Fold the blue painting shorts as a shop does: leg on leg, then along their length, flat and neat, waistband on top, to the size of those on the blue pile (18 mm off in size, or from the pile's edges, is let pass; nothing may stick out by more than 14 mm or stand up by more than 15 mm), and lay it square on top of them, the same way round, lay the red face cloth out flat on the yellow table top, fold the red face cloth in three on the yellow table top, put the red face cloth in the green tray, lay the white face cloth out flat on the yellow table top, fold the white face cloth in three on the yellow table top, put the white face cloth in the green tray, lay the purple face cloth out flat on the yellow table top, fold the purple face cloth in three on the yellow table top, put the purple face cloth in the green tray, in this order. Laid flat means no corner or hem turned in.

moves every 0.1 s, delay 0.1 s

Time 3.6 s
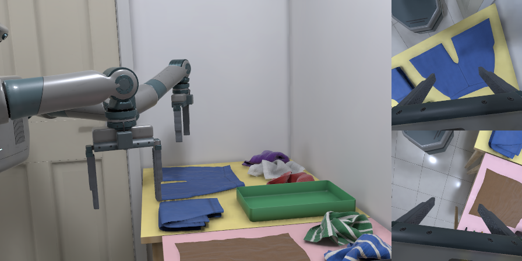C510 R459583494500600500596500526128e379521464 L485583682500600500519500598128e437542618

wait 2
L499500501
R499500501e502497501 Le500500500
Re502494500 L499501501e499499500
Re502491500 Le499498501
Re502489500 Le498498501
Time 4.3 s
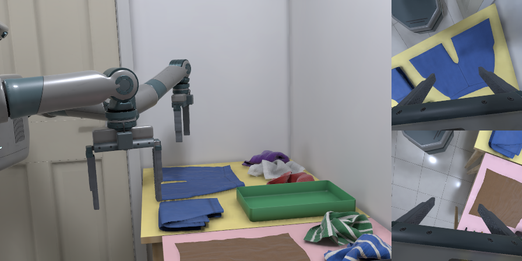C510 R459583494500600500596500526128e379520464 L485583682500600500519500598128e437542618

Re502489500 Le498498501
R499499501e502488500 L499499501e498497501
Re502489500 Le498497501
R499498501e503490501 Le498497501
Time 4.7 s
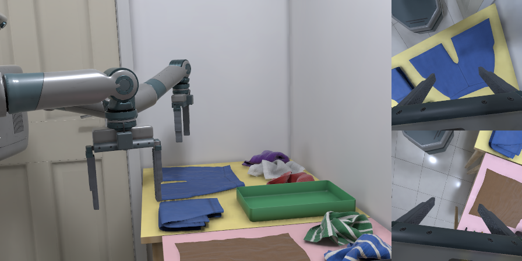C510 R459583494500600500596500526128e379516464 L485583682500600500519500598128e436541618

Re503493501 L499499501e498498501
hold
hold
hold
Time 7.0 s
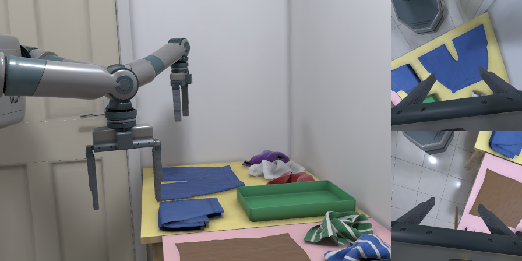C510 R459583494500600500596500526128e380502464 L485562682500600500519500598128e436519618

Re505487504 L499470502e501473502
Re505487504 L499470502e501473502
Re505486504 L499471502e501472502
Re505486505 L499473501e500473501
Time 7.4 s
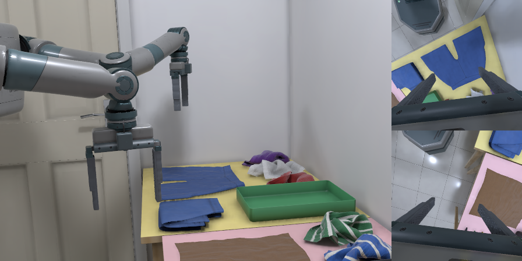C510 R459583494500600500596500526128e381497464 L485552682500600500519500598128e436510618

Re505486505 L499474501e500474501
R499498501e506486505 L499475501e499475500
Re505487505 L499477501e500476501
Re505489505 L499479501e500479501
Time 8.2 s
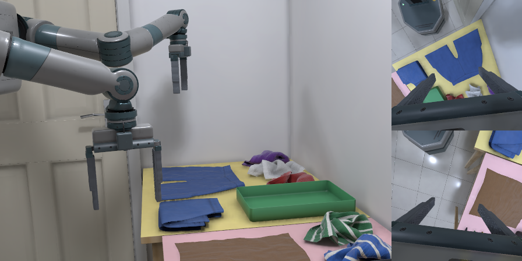C510 R459583494500600500596500526128e382488466 L485536682500600500519500598128e436494618

L499490502
R499497501e503498503 L499493502e501494501
Le500498501
hold
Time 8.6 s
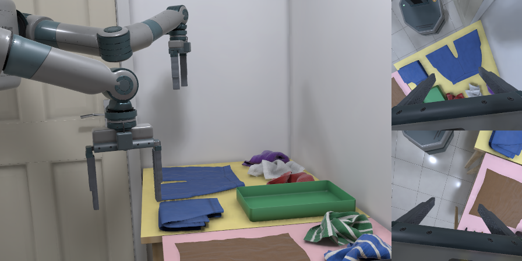C510 R459583494500600500596500526128e383486467 L485533682500600500519500598128e436490618

hold
hold
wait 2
L499498502500499499500
L500498503501498499500
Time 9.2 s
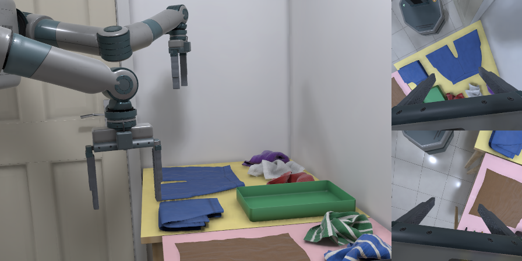C510 R459583494500600500596500526128e383486467 L485533682500600500519500598128e436490618

L501497505502495499500e501505503
L502497507503493498500e501507504
L503497509503490497500e501511506
L504495511504488496500e500512505
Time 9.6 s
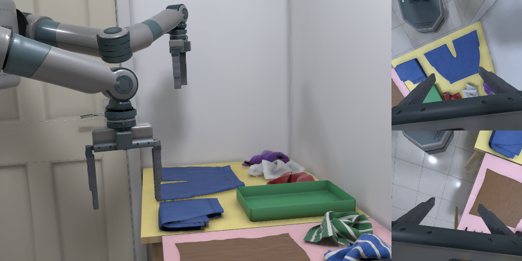C510 R459583494500600500596500526128e383486467 L486532683501600503513497599128e436491618

L504495512505486496500e499515505
L505494513506485495500e499516506
L507493513506483494500e499518507
L508492513506481492500e498521508
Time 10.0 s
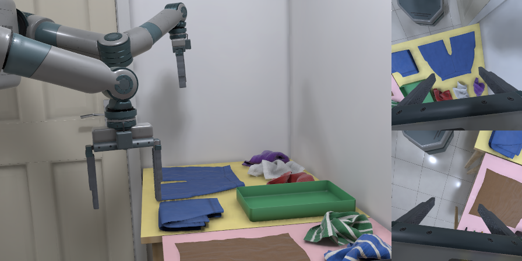C510 R459583494500600500596500526128e383486467 L488530687506599509496491600128e435496620

L509492513506480491500e498523509
L510491511507479490500e497523509
L510490510507478489500e495526509
L511490508507478487500e494527509
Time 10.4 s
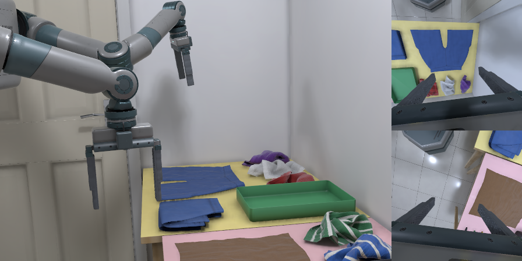C510 R459583494500600500596500526128e383486467 L491528691513597519472485595128e435503622

R499499501 L511490505506478486500e493529510
L512491501506478485500e492530510
L513491497505478484500e491531511
L513492493504479483500e489533512
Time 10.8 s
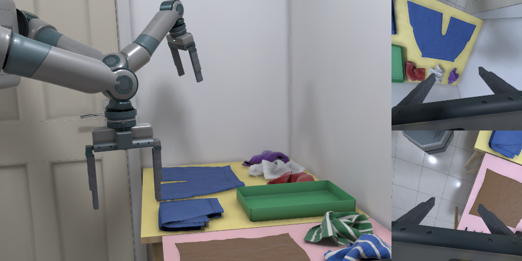C510 R459583494500600500596500526128e383486467 L495525692522593531446486583128e432512625

L513493489503480482500e488533512
L513496484502481481500e486533512
L513499478500482481500e485533512
L513503470499485481500e483534512
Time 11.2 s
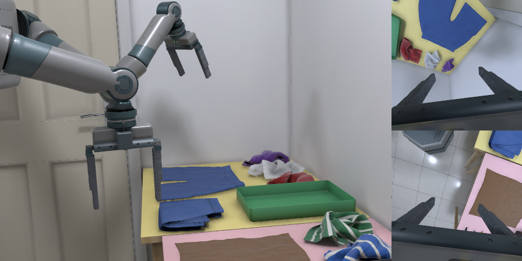C510 R459583494500600500596500526128e383486467 L500523687532586540426496567128e428524629

L515508457496490481500e481534512
L521514436494499483500e480532511
L527519411493511488500e482526508
L530522387494524495500e488517505
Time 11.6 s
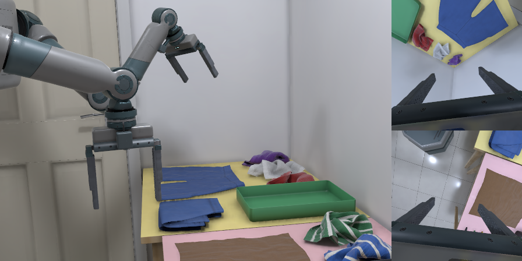C510 R459583494500600500596500526128e383486467 L506525670545579540421515559128e422535633

L525524372496533500500e494509502
L515527367497538505500e498503500
L501534369498539508500e499500499
L487540376499538511500e500499499
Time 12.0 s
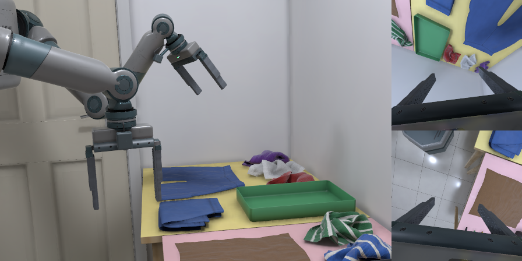C510 R459583494500600500596500526128e383486467 L513534628556581519446518582128e418540634

L474546387500536513500e499500499
L463551399500533514500e500500499
L455554413501530516500e499500500
L449556426501527517500e500500500
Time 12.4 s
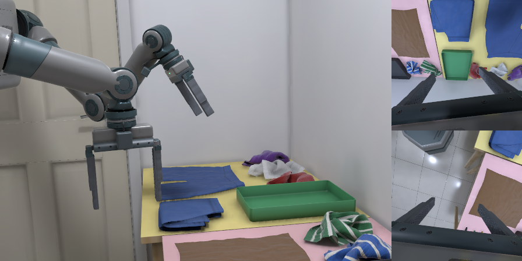C510 R459583494500600500596500526128e383486467 L504550590547588500480510597128e418540634

L446555439502524517500e500500500
L445553451503521517500e500500500
L446550462503518517500e500499500
L448546471503515516500e501499500
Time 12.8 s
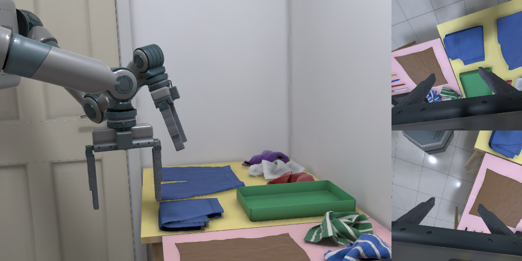C510 R459583494500600500596500526128e383486467 L486569570529596494505504600128e417541634

L452542479503513515500e501499500
L456537486503511514500e501499499
L461532491503509512500e501499499
L466526495503507511500e501498499
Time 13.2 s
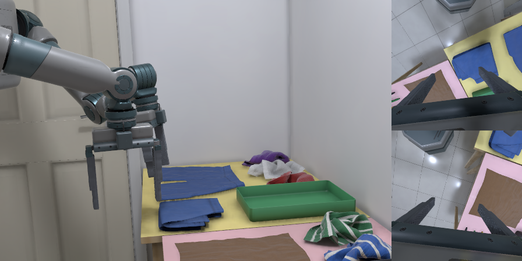C510 R459583494500600500596500526128e383486467 L470584563512599496519502598128e417541634

L472521498503505509500e501498498
L478516499502504507500e501498498
L484511500501503505500e501498498
L490506501
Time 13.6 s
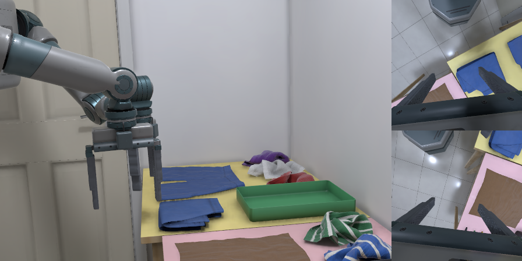C510 R459583494500600500596500526128e383486467 L460591562502600500525500597128e417542634

L495502501
hold
L499499501500500500500
hold
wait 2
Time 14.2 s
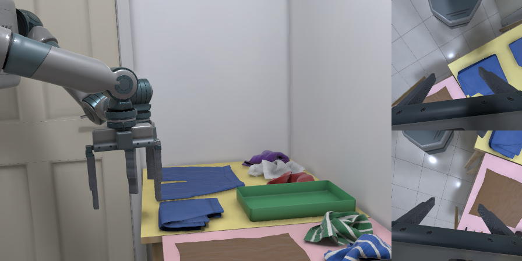C510 R459583494500600500596500526128e383486467 L459593562500600500526500597128e416542634

hold
B500499502
B502498508
B503495516
B505493523
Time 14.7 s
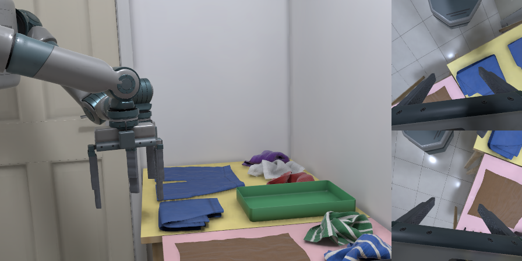C510 R461582495500600500596500528128e384486467 L460592563500600500524500597128e416542635

B506490531
B508489538
B510487544
B511485550
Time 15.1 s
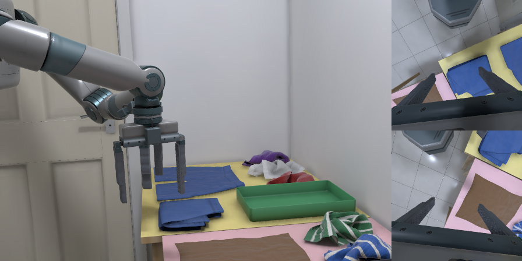C510 R474583505500600500593500537128e399486470 L467593573500600500515500599128e416542639

B512483557
B513481562
B515480567
B516479571
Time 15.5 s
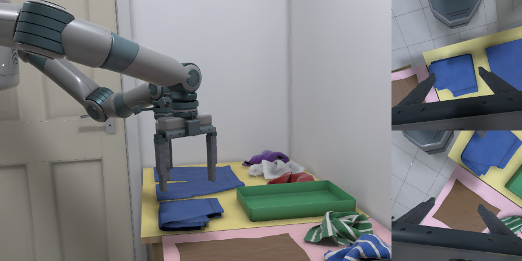C510 R495583526500600500585500553128e426486477 L476593592500600500497500600128e415542648

B517478575
B517477579
B518476582
B519476583
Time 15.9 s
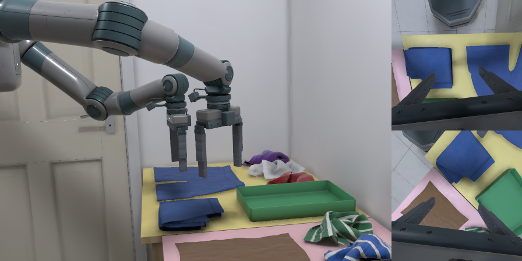C510 R517583559500600500571500571128e460486495 L483593618500600500474500597128e411542659

B519475584
B519475585
B519475585
B519476584
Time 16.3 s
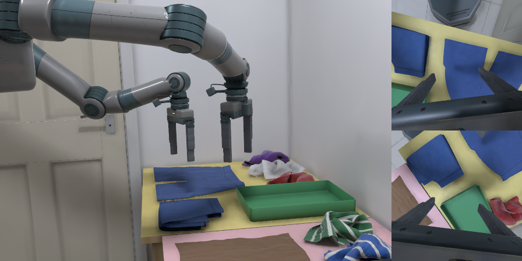C510 R532583599500600500551500586128e493486523 L484593648500600500451500587128e404542670

B518476582
B517477580
B517477577
B516478574
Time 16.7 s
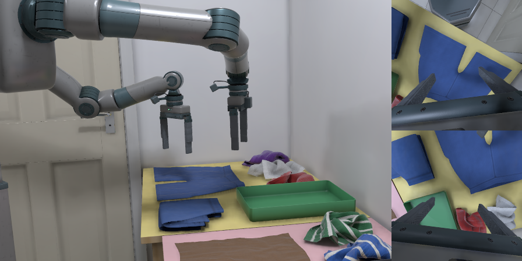C510 R535583641500600500528500596128e516486558 L478593677500600500431500573128e395542678

B515479570
B514481565
B513482560
B512484555
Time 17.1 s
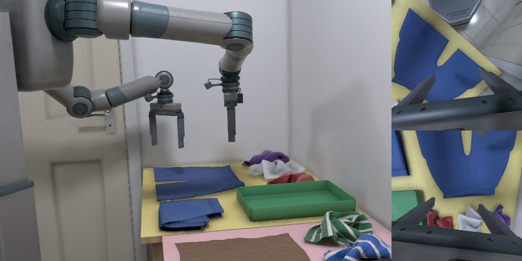C510 R531583676500600500508500600128e529486592 L467593699500600500418500557128e385542683

B511486549
B509487542
B507489535
B506492528
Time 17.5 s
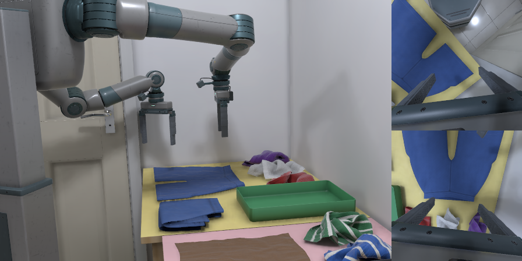C510 R524583699500600500494500600128e534485617 L457593713500600500411500545128e378542686

B504494520
B502496513
hold
hold
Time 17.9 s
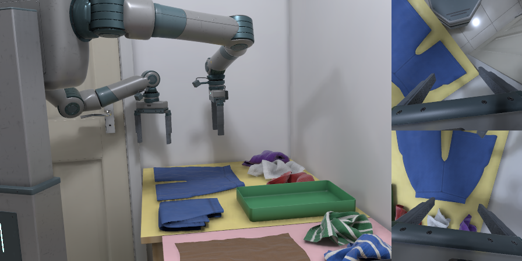C510 R520583707500600500489500599128e535485628 L453593718500600500408500540128e375542687

hold
hold
hold
R501504503500500500491 L499502502500500500491
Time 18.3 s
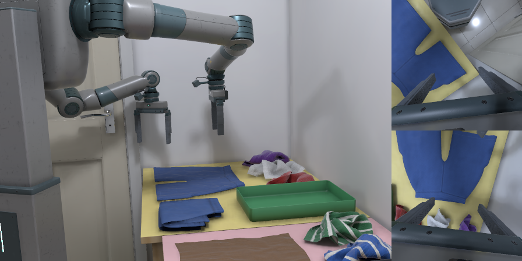C510 R520583707500600500489500599128e535486628 L453593717500600500408500540128e375542687

R504511507500500500473 L498505505500500500473
R507520513 L498511510
R509527517500501500482 L498516513500501500482
R510532518 L498520515
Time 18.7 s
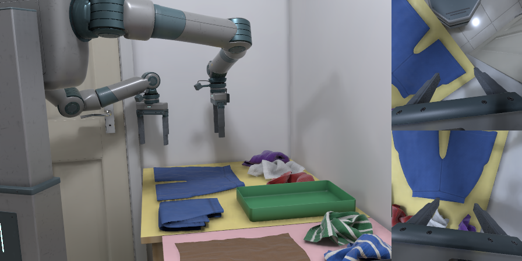C510 R522587710500600500489500599087e534488630 L453595720500600500409500540087e375541687

R509534516500501500482 L498523514500501500482
R508535513 L498524513
R507535511501501499492 L498526512501500499492
R506536508 L498527511
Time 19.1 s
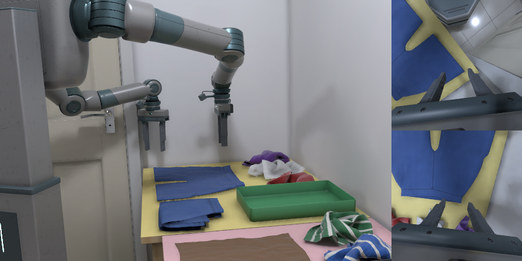C510 R526599715499600499490501599057e528495637 L453603725499600499409500541057e376540687

R504537506501500499495 L498530510501500500495
R502538504 L498533509
R502538502 L499534508
R501533501 L499531506
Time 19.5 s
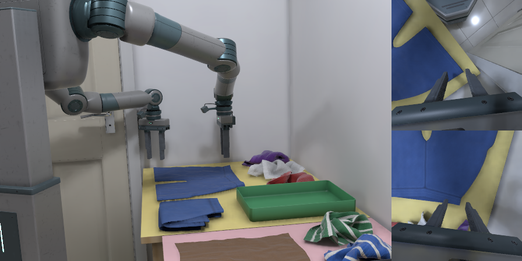C510 R527612718499600500490500599052e522503642 L453614728499600500409500541052e378539687

R500525501 L499524504
R500514499 L499514501500500499500
R499506499500500499497 L498506500
R499501498500500499497
